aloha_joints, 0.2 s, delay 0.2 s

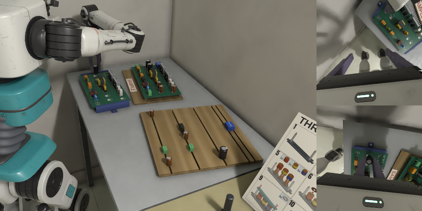R joints 73 21 -74 81 -107 97 19, 515 -97 64, 0 0 -100, 60 -80 0, 23. L joints 148 -2 -135 112 -30 47 -118, 345 22 176, 0 0 -100, 0 -100 0, 128. Torso joints 349. Base. Camera -607 -643 643, 82 17 -54, 23 -97 3
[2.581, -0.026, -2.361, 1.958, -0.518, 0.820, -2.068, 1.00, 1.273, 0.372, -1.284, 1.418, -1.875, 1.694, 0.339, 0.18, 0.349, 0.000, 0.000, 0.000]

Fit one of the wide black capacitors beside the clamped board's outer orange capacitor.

[2.581, -0.027, -2.361, 1.959, -0.518, 0.820, -2.067, 1.00, 1.256, 0.373, -1.293, 1.412, -1.887, 1.674, 0.333, 0.00, 0.349, 0.000, 0.000, 0.000]
